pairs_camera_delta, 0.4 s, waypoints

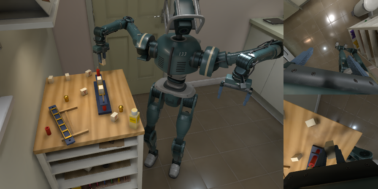R -281 -244 1499, -2 80 60, 66 -44 61, 25. L 442 23 1029, -2 79 61, -90 -28 34, 110. Base. Camera 1845, 2 -79 -61

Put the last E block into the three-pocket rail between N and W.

R: position x=+11 y=+7 z=-58 rotation rx=+0.9 ry=-14.6 rz=-11.0 grip=-25 | L: position x=+0 y=+0 z=+0 | base forward=+0 left=+0 turn_left=+0.0
